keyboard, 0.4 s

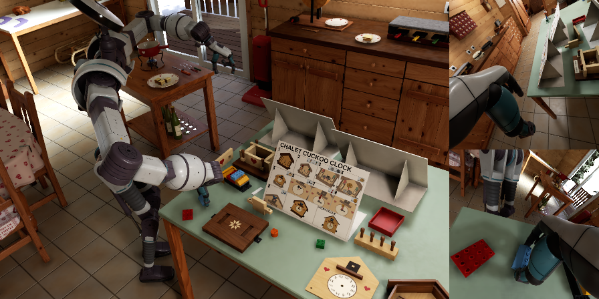R -215 1268 1419, -1 100 0, -41 0 91, 35, tips 21 20 153, 21 96 154, 9 54 82. L -86 944 2099, 0 100 -1, -99 0 15, 46, tips 21 -12 153, 21 -104 154, 8 -54 93. Base. Camera 1295, -5 58 82, 100 9 0

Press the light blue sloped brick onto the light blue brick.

R> d3 r47 w2 e12 x15 middle 0 1 -1
